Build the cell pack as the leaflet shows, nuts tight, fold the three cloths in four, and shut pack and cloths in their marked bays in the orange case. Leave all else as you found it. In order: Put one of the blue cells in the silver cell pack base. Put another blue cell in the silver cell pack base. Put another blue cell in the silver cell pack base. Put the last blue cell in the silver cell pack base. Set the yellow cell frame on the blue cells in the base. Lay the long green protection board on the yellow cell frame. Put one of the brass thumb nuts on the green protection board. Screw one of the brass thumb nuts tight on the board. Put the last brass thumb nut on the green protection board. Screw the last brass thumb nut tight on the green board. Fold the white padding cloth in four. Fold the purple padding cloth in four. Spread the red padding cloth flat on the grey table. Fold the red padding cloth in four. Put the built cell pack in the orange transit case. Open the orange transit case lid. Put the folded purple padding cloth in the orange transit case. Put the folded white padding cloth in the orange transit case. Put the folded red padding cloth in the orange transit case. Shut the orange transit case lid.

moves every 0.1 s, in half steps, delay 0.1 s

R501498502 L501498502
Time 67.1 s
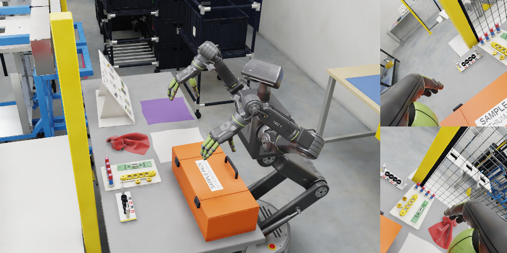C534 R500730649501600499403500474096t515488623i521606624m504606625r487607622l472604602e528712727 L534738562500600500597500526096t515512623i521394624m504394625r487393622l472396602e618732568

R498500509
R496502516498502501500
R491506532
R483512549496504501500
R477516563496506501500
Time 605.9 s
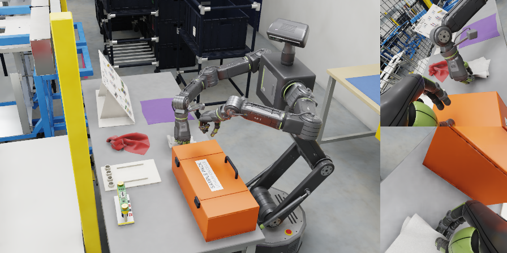C534 R501808670491592539521540411000t516542623i524558625m506556624r490543556l478542551e532751738 L528758624494600505576508435021t515471625i523435626m506435625r490460566l478461559e619722584

R503508495502500501500
hold
hold
hold
hold
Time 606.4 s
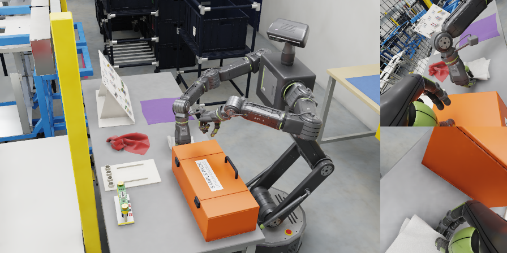C534 R501811668490591541521542412000t516542623i524558625m506556624r490543556l478542551e533751735 L528758624494600505576508435021t515471625i523435626m506435625r490460566l478461559e619722584

Rt501513495i498493498m499494497r500500501
Rt500505498i499496499m500498499r500499504l501499503
Rt499491501i500504501m500507501r500498508l501498507
Rt499487501i501507500m500509501r500499506l500498505
Rt499486502i501508501m500509501
Rt500492501i500504501m500504501r500500502l500500502
Rt500498500i500501500m500501500r500500502
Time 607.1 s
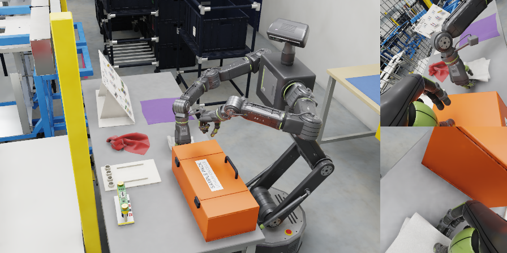C534 R501811668490591541521542412018t515531624i524564625m506564625r490541563l478539557e533751735 L528758624494600505576508435021t515471625i523435626m506435625r490460566l478461559e619722584

Rr500500502
Rt500495500i500505500m500505500l500500501
Ri500505500m500505500r500499501
hold
hold
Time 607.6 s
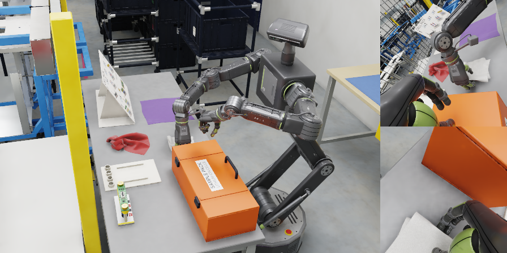C534 R501811668490591541521542412029t515525624i524569625m506569625r490541566l478539559e533751735 L528758624494600505576508435021t515471625i523435626m506435625r490460566l478461559e619722584

hold
hold
Rt500497500i500503500m500503500
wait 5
R503492503498500501500
R502484501496500499500t500499500i500501500m500501500
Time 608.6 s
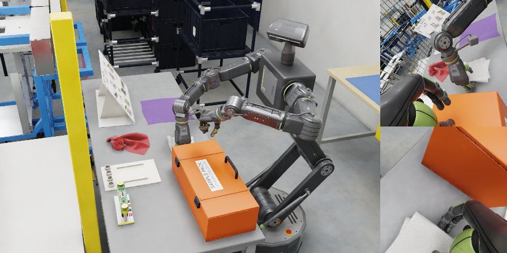C534 R501811668490591541521542412036t515521624i524573625m506573625r490540566l478539559e533751735 L528758624494600505576508435021t515471625i523435626m506435625r490460566l478461559e619722584

R501470502493500498500e493482511
R503460503489500497500t500498500i500502500m500502500e486472521
R502450508487502498500e485476532
R500442513484506496500t501498500i500502500m500502500
R498444520482510497500
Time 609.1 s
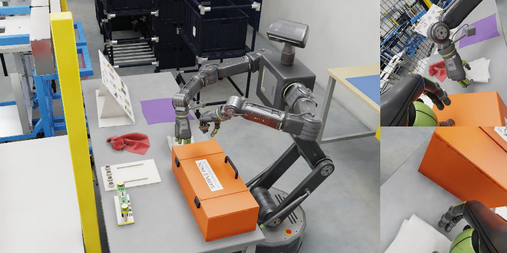C534 R501802668492594534521535409040t514520624i524574625m506574625r490540566l478539559e530746741 L528758624493600505576508435021t515471625i523435626m506435625r490460566l478461559e619722584

R495448526482514497500t500498500
R491450534480518498500i500501500m500501500
R490452536480520498500
R491458534484518496500
R494464529489514497500
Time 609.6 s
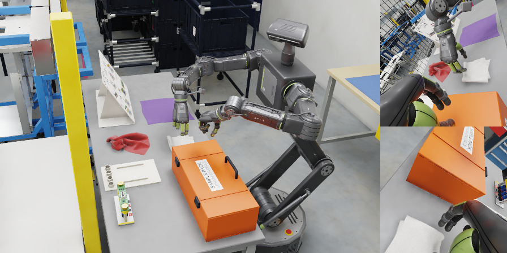C534 R499788674497598517508518402044t515517624i524576625m506576625r490540566l478539559e526745758 L528758624494600505576508435021t515471625i523435626m506435625r490460566l478461559e619722584

R498476520491510498500
R499486511494508500500
R500492506
hold
hold
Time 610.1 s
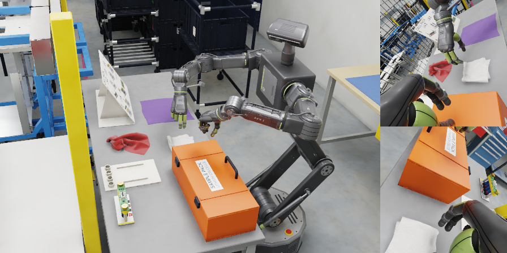C534 R498783678500599510499510401044t515517624i524576625m506576625r490540566l478539559e525744766 L528758624494600505576508435021t515471625i523435626m506435625r490460566l478461559e619722584

hold
R500498506500502500500 L498498507500498500500
R499498511498506501500 L495498512500494500500t500501500m500499500
R498498520498514501500 L491498517500492500500
R495498526498520501500 L487498525500488500500t500502500i500498500m500498500
R492498530496526501500 L481500533500484500500
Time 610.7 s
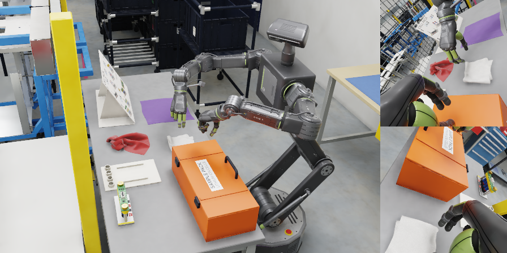C534 R497783680500600510494510401044t515517624i524576625m506576625r490540566l478539559e525744768 L526758625493600505578508438022t515472625i523435626m506434625r490460566l478461559e618722585

R491498534494530502500e502496541 L476500537500480500500t500502500i500497500m500498500
R490498535496530501500 L473500542499478498500
R490498535497530503500 L473500542498478499500t500503500i500498500m500498500
R491498534497530503500 L471502542498478501500m500498500
R492498536496530501500 L473502544500478500500t500503500i500498500m500497500
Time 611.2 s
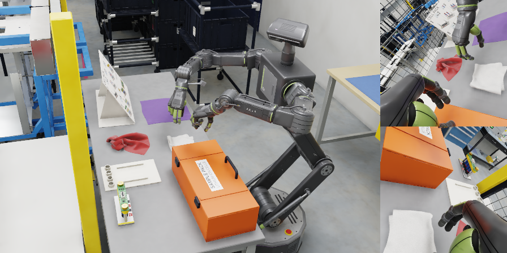C534 R494783688500600506467506406044t515517624i524576625m506576625r490540566l478539559e526744779 L519759635494600503588507454028t515474625i523431626m506432625r490460566l478461559e610717587

R492498536496530501500 L473502544499478498500e458468525
R491498534497528503500 L471502542499478498500t500503500i500497500m500497500e457466530
R490498535497528503500 L471506542500476500500
R490498535496530501500 L472512540500476500500t500503500i500497500m500497500
R491498534496530501500 L474520537499480498500
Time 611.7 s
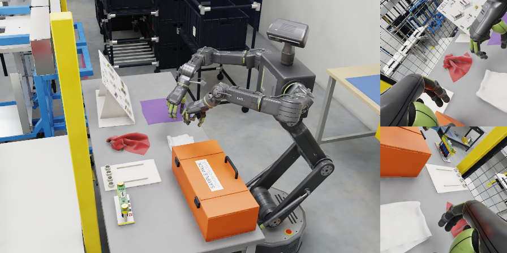C534 R491783697500600503442502419044t515517624i524576625m506576625r490540566l478539559e528744789 L511761646495600502596506474035t515478625i523428626m506428625r490460566l478461559e599709594

R491500534497530503500e508496525 L474530533499480498500t500503500i500497500m500497500
R491498534497530503500 L476538530499480498500
R493496531496528501500 L480542529499482498500t500502500i500498500m500498500
R494498529496526501500 L484540524500486500500
R495498525498522501500 L488532516500490500500t500501500i500499500
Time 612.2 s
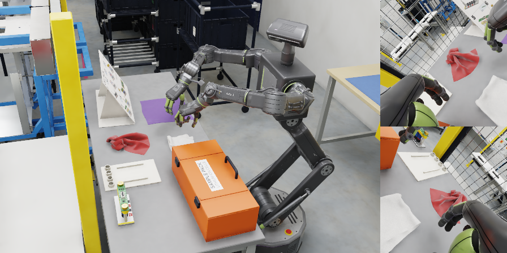C534 R488783706498600499421498439044t515517624i524576625m506576625r490540566l478539559e530744796 L503770655496600500600504493042t515482625i523425626m506424626r490460566l478461559e587708603

R497498518498516501500 L492520509500492500500
R499498511499510502500 L495512506
L499504504500498500500e492496509
hold
hold
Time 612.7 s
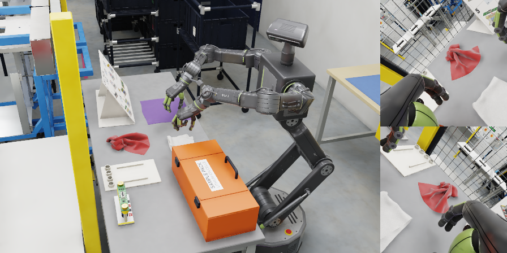C534 R487783711497600498413496450044t515517624i524576625m506576625r490540566l478539559e531744798 L501775657497600500600503499043t515482625i523424626m507424626r490460566l478461559e582709606

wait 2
L504498499
R502498499 L503498497
hold
R502498499
hold
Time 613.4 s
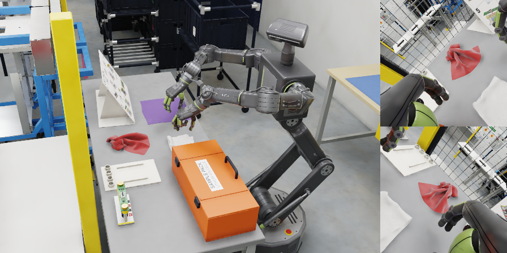C534 R487783710497600498414496450044t515517624i524576625m506576625r490540566l478539559e531744798 L501775657497600500600503500044t515482625i523424626m507424626r490460566l478461559e582709606

hold
B500498500
B500491500
B500482500
B500472500
R499498511 B500463500
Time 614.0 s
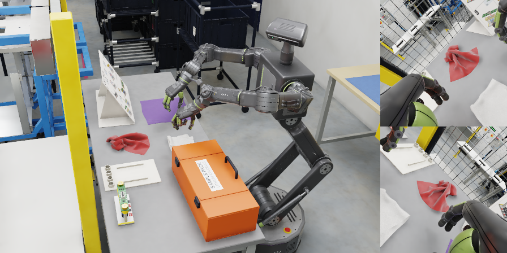C534 R486783714497600498414496450044t515517624i524576625m506576625r490540566l478539559e530744802 L500776661496600501600504500044t515482625i523424626m507424626r490460566l478461559e581709610

B500456500
B500449500
B500445500
B500442500
B500439500
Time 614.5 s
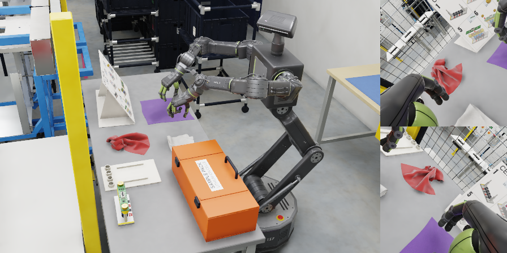C534 R479783742497600498414496450044t515517624i524576625m506576625r490540566l478539559e524744826 L493775688496600500600504500044t515482625i523424626m507424626r490460566l478461559e575709634

B500439500
B500440500
B500442500
B500446500
B500453500
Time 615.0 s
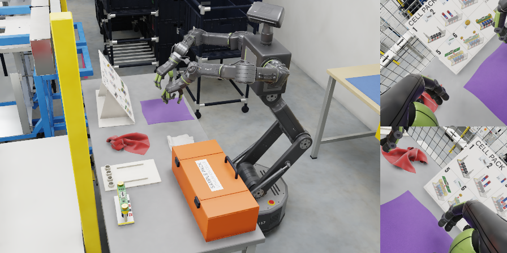C534 R470783774497600498414496450044t515517624i524576625m506576625r490540566l478539559e515744858 L484775721497600500600503500044t515482625i523424626m507424626r490460566l478461559e566709667

B500459500
B500467500
B500475500
B500485500
B500494500
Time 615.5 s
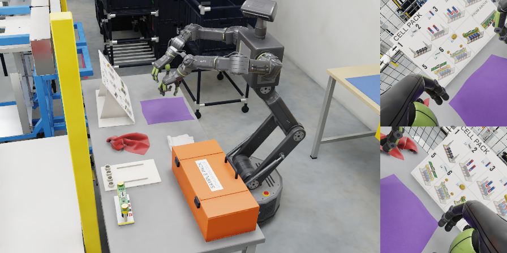C534 R465783793497600498414496450044t515517624i524576625m506576625r490540566l478539559e510744878 L479775739497600500600503500044t515482625i523424626m507424626r490460566l478461559e561709687

hold
hold
hold
hold
hold
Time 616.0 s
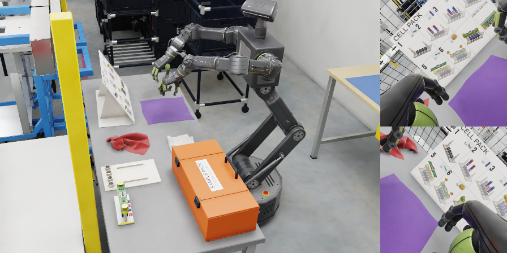C534 R465783792497600498414496450044t515517624i524576625m506576625r490540566l478539559e509744880 L480775739496600500600504500044t515482625i523424626m507424626r490460566l478461559e561709688

hold
hold
hold
R501502498 L502504499
R501510498t500499500i500501500m500501500 L500514500t500501500i500499500m500499500
